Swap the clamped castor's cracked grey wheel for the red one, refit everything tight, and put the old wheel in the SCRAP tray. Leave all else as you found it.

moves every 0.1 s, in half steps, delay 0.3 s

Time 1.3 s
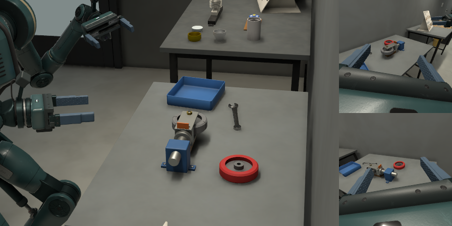C528 R449643532597507524525487404110e360705525 L452646656552507415416523450110e373698711

hold
B503501495
B511503482
B521505464
B530507448
B535509439
B537509436
B536508438
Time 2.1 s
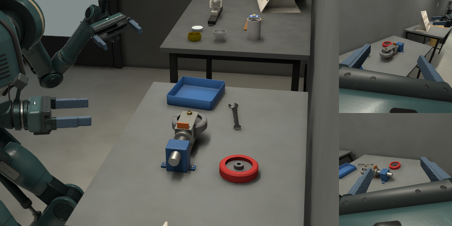C528 R449643525598507517518487402110e360705525 L461646649546507411413523457110e383698710

B531507445
B523506459
B513504477
hold
hold
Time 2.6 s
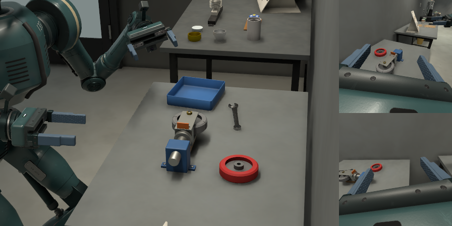C528 R447643506600507495496487401110e359705525 L485646624525507404405523477110e423698700

hold
hold
hold
hold
hold
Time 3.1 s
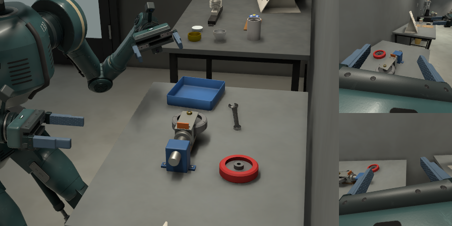C528 R446643504599507493494487401110e359705525 L487646621523507403405523479110e430698697

L504498500
L510496498498498499500
L518492494494494499500
L527486492492492499500e509500495
L534482491490490498500e514498497
L541480491488488497500e518498494
L548478490486486498500e519500491
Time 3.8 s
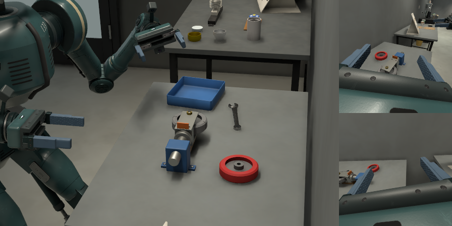C528 R446643504599507493494487401110e359705525 L490645620526504403406523476110e431698697

L555474489484484497500e522498490
L559472488483482495500e527498488
L564468488482482492500e530496487
L566464487480480491500e530494485
L566462487478478491500e532492485
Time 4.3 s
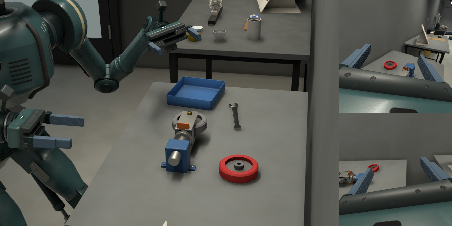C528 R446643504599507493494487401110e359705525 L503638618537491408410521462110e436697695

L565460486479478489500e535492484
L563456485478478484500e538488483
L558454486478476480500e538486482
L551452487477478477500e538484482
L541448485479480474500e541482480
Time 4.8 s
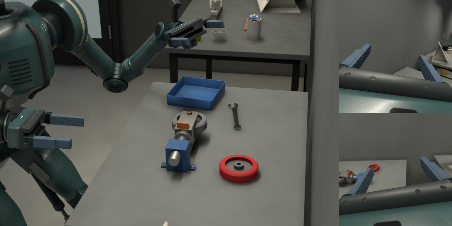C528 R446643504599507493494487401110e359705525 L520628614552470420421520442110e445695691

L531446483478480469500e541478480
L518444479478482465500e544476479
L503444477480484461500e543474481
L485446474482488455500e541470480
L469450471484492450500e540466482
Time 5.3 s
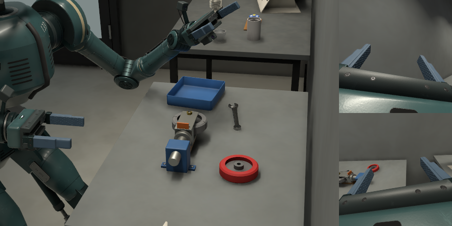C528 R446643504599507493494487401110e359705525 L532614609554442439440523424110e456690686

L453456467486498446500e539464484
L439466465489502443500
L424480463493506440500
L413496465494512437500
L406514464500518435500e535452489
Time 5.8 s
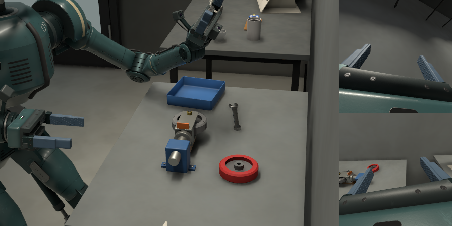C528 R446643504599507493494487401110e359705525 L524601601526415453459534416110e467682681

L401534467506522431500e535446493
L400554470512526427500e534444491
L404578474520528424500e533440488
L414602477531526417500e533430490
L438620482538522412500e529428488
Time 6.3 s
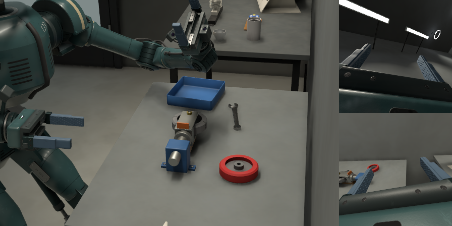C528 R446643504599507493494487401110e359705525 L500605592466418454474555421110e477671677

L471624487541514413500e528422486
L502618494540504417500e522426490
L531604504537498418500e516426494
L555592515536496422500e511428494
L572578524534494425500e509428495
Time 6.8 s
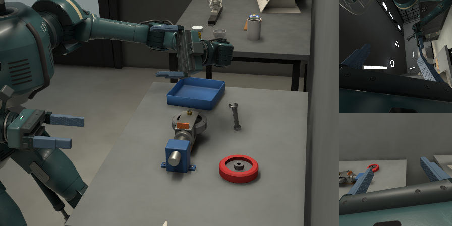C528 R446643504599507493494487401110e359705525 L484634586416482449515582445110e485653674

L584564538535494428500e502432501
L593546553533496432500e499438502
L599532564533496438500e497440501
L598518572532496444500e494442504
L593502577535496450500e493446501
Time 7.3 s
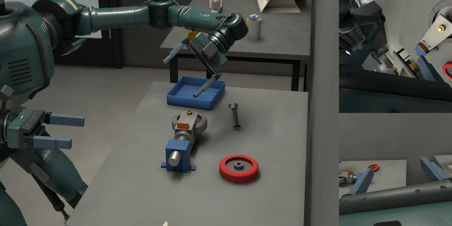C528 R446643504599507493494487401110e359705525 L502655593432555452571565473110e487634673

L587490581533496453500e491452505
L580482582531496459500e491456505
L570476580528496464500
L560472573526496470500
L550470567524496475500
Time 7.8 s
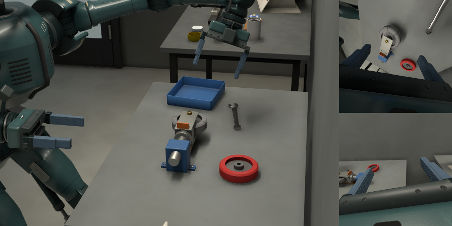C528 R446643504599507493494487401110e359705525 L527657613469591473595529490110e486619674

L541470561522494479500
L532474553519496482500
L523478542514496487500
L517482531510498491500
L512488518507498494500e494486499
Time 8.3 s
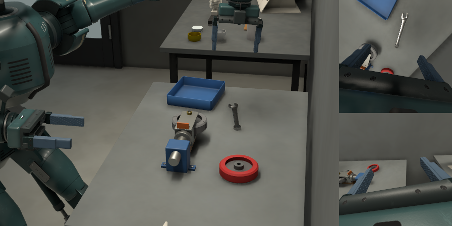C528 R446643504599507493494487401110e359705525 L541649632494600493600506499110e483611676

hold
L499500502
hold
L500500500
L501500498500500500460
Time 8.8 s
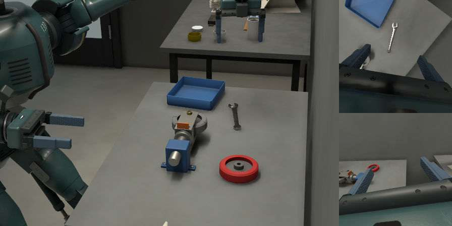C528 R446643504599507493494487401110e359705525 L544645638500600500600500501110e482608676

L501512498500500500460
L499534497500500500460
L500560496500500500460
L501584494500500500460
L501598494500500500460
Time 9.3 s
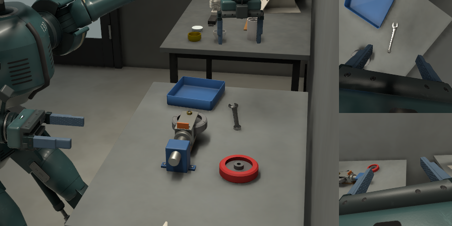C528 R446643504599507493494487401110e359705525 L544647638500600500600500501097e482608676

L499602497500500500464
L499602497
L500602500
L498596504
L499582508
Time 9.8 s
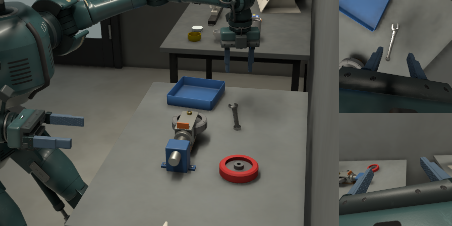C528 R446643504599507493494487401110e359705525 L544671636500600500600500501052e484617680

L501560509
L499536506
L501516503
L499504502
hold
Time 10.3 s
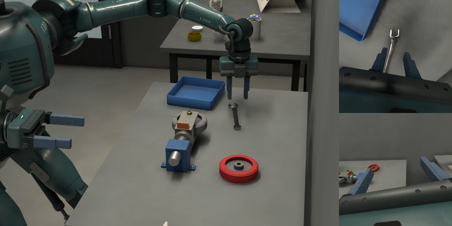C528 R446643504599507493494487401110e359705525 L544692638500600500600500501038e485626682

hold
L502500496
L499502482500502500500
L495506465
L493510449500502500500e510498465
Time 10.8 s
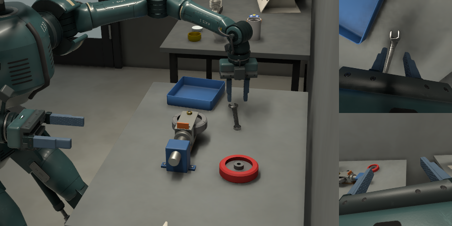C528 R446643504599507493494487401110e359705525 L544694638500600500600500501038e484627682

L494512439500502500500e513500455
L494510437500504500500e511502455
L495512441
L494518458
L498522475
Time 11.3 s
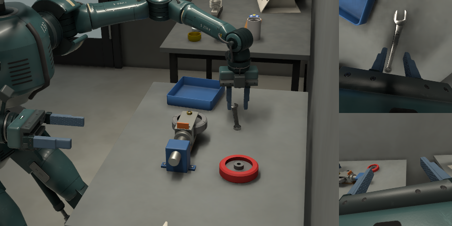C528 R446643504599507493494487401110e359705525 L543696626500600500600500499038e486627675

L500522489
L500524496
L500522500
L500520500
L500512500
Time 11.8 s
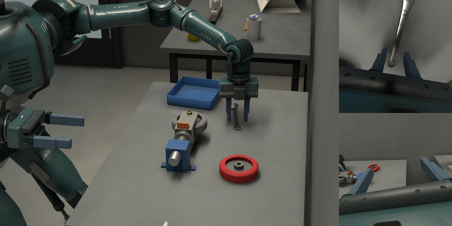C528 R446643504599507493494487401110e359705525 L542701618500600500600500498038e488630668

L499512502500502500500
hold
hold
L499506502
L499500502502500501462
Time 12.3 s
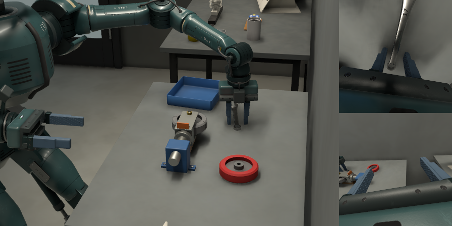C528 R446643504599507493494487401110e359705525 L542703618501600500600499497038e488631668

hold
hold
hold
hold
hold
hold
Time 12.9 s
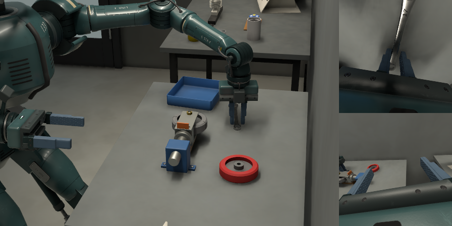C528 R446643504599507493494487401110e359705525 L542703618500600500600500497016e488631667

hold
L500484500
L501468498498502499500
L494450498498508499500
L487442499499516497500
L479444498498526495500
L474454500498532495500
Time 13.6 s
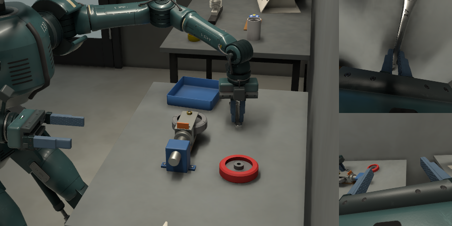C528 R446643504599507493494487401110e359705525 L542700618500600500600500497012e488630668

L472464499499536493500
L470470498499536493500
L470476498499536493500
L472478499499536491500
L473482497499536491500
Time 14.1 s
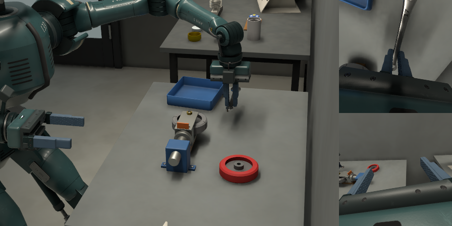C528 R446643504599507493494487401110e359705525 L537687618505600498596495473012e486623676

L470482498499536491500
L470484498499536491500
L472484499501536492500e488486523
L470486498501536492500
L470488498502534490500
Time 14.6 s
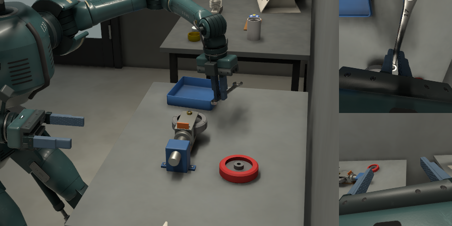C528 R446643504599507493494487401110e359705525 L529681617512599494581487442012e483621684

L472488499502534490500
L472488499502536490500
L472488499505536489500
L470490498505534489500
L471490496505534489500
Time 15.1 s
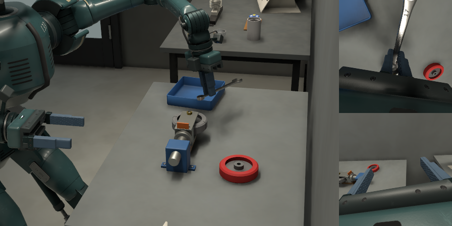C528 R446643504599507493494487401110e359705525 L521677617518598491556482419012e480619691

L470490498505534489500
L472490499505534489500
L472492499505536489500
L472492499505536487500
L470492498507534488500
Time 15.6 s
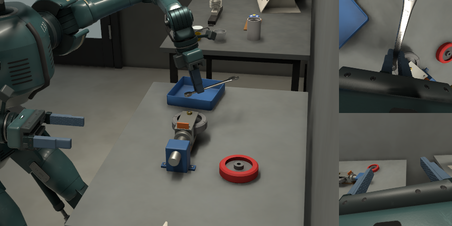C528 R446643504599507493494487401110e359705525 L513675616525596488525481405012e477619695

L470492498507532488500
L470494498507532488500e491490511
L472494499508534486500
L470494498508534486500
L472494499507532488500
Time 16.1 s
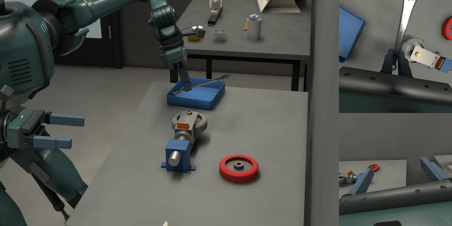C528 R446643504599507493494487401110e359705525 L506673616531594484492486401012e475619699

L474494500507530488500
L478496500507524490500
L486498498505516493500
L492498499503508497500
hold
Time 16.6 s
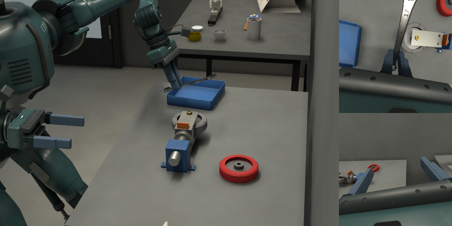C528 R446643504599507493494487401110e359705525 L498671616537591480461496408012e473618702

L500500500
hold
L500500500
L491500496503500503500
L479500493506502511500
L465502490511502520500
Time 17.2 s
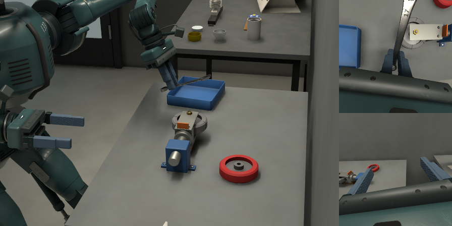C528 R446643504599507493494487401110e359705525 L496671616538590480454500411012e473618702

L455504489513500525500
L447506486515500530500
L445504485515500530500
L450502485516502529500e517482455
L455504487513502525500e514486462
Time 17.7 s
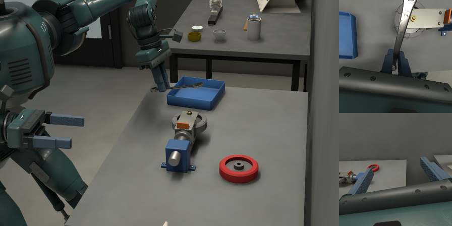C528 R446643504599507493494487401110e359705525 L488672613524596488453500411012e476615696

L466518492509500519500e511498474
L477532499504500510500
L489538500
L501534498
L512528498
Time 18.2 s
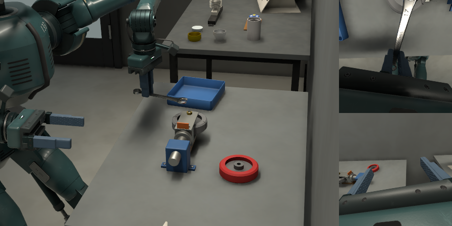C528 R446643504599507493494487401110e359705525 L476675610501600499453500412012e480612686

L519520497
L519510495
L518502494
L510498498
hold
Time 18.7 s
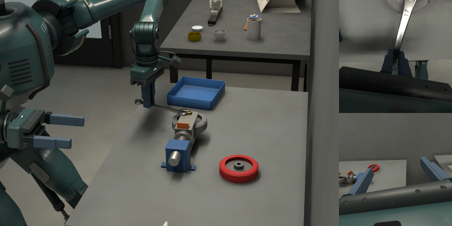C528 R446643504599507493494487401110e359705525 L478682610500600500452500412012e482616685

hold
L500500500
hold
L504500500
L508500497
L505500493500496500500
L498498488500490500500
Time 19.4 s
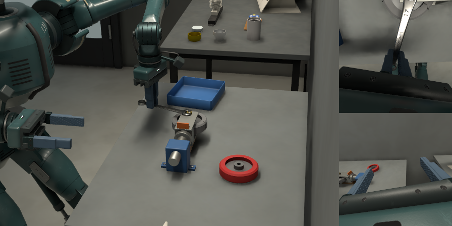C528 R446643504599507493494487401110e359705525 L480682609501600499452500412012e482616684

L493498482500484500500
L490498472500478500500
L489498465498472499500
L490500461497466501500
L493498460497464501500
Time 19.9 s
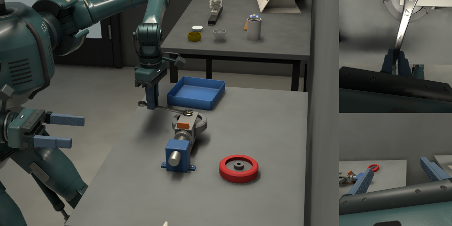C528 R446643504599507493494487401110e359705525 L480682607501600500460501408012e483616682

L495498461497464501500e505488463
L499500462498464499500
L500500463498466499500
L503500467498468499500
L504498469498470499500
